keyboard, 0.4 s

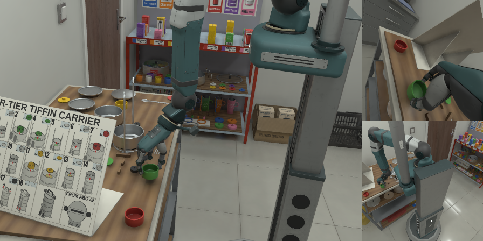R -55 660 985, -1 100 0, -87 0 -50, 30, tips 15 15 124, 15 76 126, 6 44 65. Base. Camera 1620, 3 45 90, 100 -6 0

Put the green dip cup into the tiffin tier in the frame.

> a16 r34 w78 k1 e10 j3 x15 middle 0 1 -2
